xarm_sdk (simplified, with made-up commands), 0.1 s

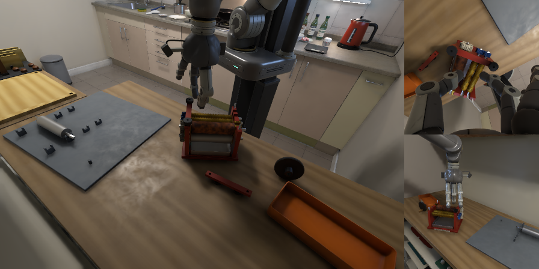R 458 254 194, 1 1 -100, -25 -97 -1, 35, tips 0 -30 176, 30 125 157, 0 28 178, -30 125 157. Base. Camera 745 682 480, -45 -62 -65, -84 54 7
arm.set_servo_cartesian([457.9, 254.4, 193.9, -179.5, -0.4, -14.6])
arm.set_gripper_position(197)
arm.move_thumb(0.0, -30.3, 175.5)
arm.move_index(30.3, 124.6, 156.7)
arm.move_middle(0.0, 28.3, 178.0)
arm.move_ring(-30.3, 124.7, 156.8)
base.move(0.0, 0.0, 0.0)

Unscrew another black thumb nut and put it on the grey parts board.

arm.set_servo_cartesian([455.1, 220.7, 192.8, -179.7, 0.1, -36.1])
arm.set_gripper_position(199)
arm.move_thumb(0.0, -30.5, 175.5)
arm.move_middle(0.0, 28.6, 177.9)
arm.move_ring(-30.3, 124.6, 156.9)
